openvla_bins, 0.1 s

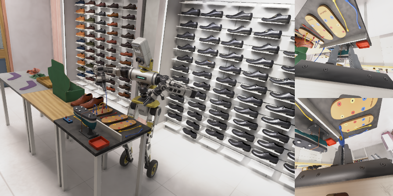R -381 -75 1931, 26 95 -20, 83 -12 54, 5. L -21 49 1777, -69 69 23, 5 36 -93, 29. Base. Camera 944, 10 -93 -36

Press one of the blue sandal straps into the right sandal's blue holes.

128 128 128 128 128 128 0 128 128 128 128 128 128 67 128 128 128
